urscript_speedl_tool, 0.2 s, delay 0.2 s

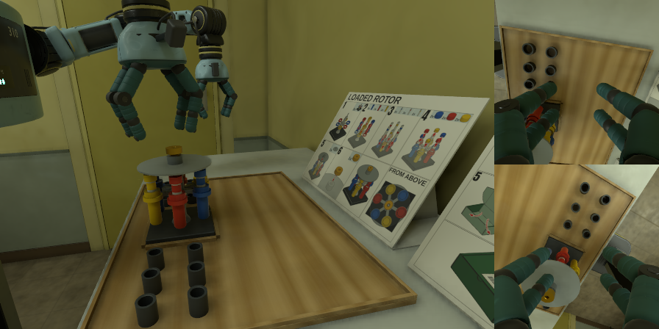R -127 56 406, 0 100 1, -78 1 -63, 60, tips 18 -38 131, 19 38 131, -19 38 131, -19 -37 131. L -91 73 762, 0 100 0, 94 0 34, 44, tips 18 30 131, 19 -30 131, -19 -30 131, -19 30 131. Base. Camera 301, -1 28 96, 100 3 0

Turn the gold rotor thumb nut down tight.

speedl(in_tool([0.083, 0.046, 0.043, -0.01, -0.01, -0.01]), a=5) # right
rq_move(118) # right
set_thumb([0.000, 0.000, 0.000]) # right
set_index([0.000, 0.000, 0.000]) # right
set_middle([0.000, 0.000, 0.000]) # right
set_ring([0.000, 0.000, 0.000]) # right
speedl(in_tool([-0.002, -0.001, 0.000, 0.00, 0.00, 0.00]), a=5) # left
rq_move(154) # left
set_thumb([0.000, 0.000, 0.000]) # left
set_index([0.000, 0.000, 0.000]) # left
set_middle([0.000, 0.000, 0.000]) # left
set_ring([0.000, 0.000, 0.000]) # left
set_base([0.000, 0.000, 0.00])
